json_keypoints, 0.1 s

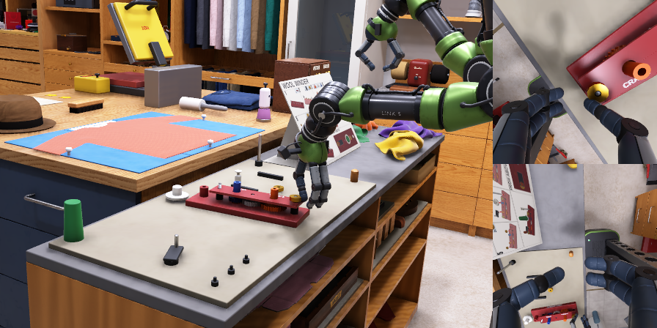R 359 -325 324, -5 0 -100, -100 -4 5, 25, tips 0 -22 129, 12 21 131, -12 21 131. L 345 162 72, -4 2 -100, 81 -58 -4, 28, tips 0 21 144, 12 -24 146, -12 -24 147. Base. Camera -113 1282 480, 47 -84 -27, -87 -50 5
{"right": {"points": [364.6, -325.4, 444.0, 381.1, -324.5, 323.0, 336.1, -326.1, 325.3], "thumb": [0.0, -21.6, 129.4], "index": [11.5, 20.6, 130.8], "middle": [-11.5, 20.7, 130.9]}, "left": {"points": [349.9, 159.6, 192.2, 364.8, 147.5, 71.4, 325.8, 175.6, 73.3], "thumb": [0.0, 21.3, 144.4], "index": [11.5, -24.0, 146.4], "middle": [-11.5, -23.9, 146.8]}, "base": [0.0, 0.0, 0.000]}

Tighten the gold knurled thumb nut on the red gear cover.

{"right": {"points": [368.2, -323.8, 443.1, 384.7, -322.9, 322.1, 339.6, -324.5, 324.4], "thumb": [0.0, -21.1, 129.5], "index": [11.5, 20.7, 130.8], "middle": [-11.5, 20.1, 130.8]}, "left": {"points": [357.8, 164.3, 192.4, 375.2, 158.9, 72.0, 336.1, 172.3, 72.9], "thumb": [0.0, 18.8, 145.4], "index": [11.5, -19.0, 146.4], "middle": [-11.5, -18.8, 146.8]}, "base": [0.6, 0.0, 0.000]}
